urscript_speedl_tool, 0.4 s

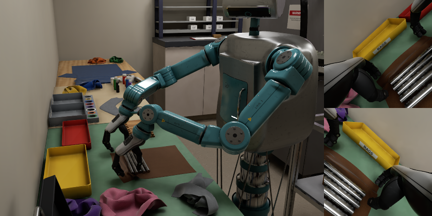R -180 552 1200, 15 99 0, -95 14 -28, 43, tips 15 17 124, 21 76 126, 4 76 125. L -115 551 1009, 13 99 8, 95 -14 27, 44, tips 15 -17 124, 21 -77 126, 4 -76 125. Base. Camera 589, 0 31 95, 100 0 0

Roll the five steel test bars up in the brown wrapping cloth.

speedl(in_tool([-0.010, 0.003, 0.000, 0.14, -0.08, 0.02]), a=5) # right
rq_move(140) # right
set_thumb([0.000, 0.000, 0.000]) # right
set_index([0.000, 0.000, 0.000]) # right
set_middle([0.000, 0.000, 0.000]) # right
speedl(in_tool([-0.008, 0.007, 0.003, -0.14, -0.09, -0.02]), a=5) # left
rq_move(140) # left
set_thumb([0.000, 0.000, 0.000]) # left
set_index([0.000, 0.000, 0.000]) # left
set_middle([0.000, 0.000, 0.000]) # left
set_base([0.000, 0.000, 0.000])
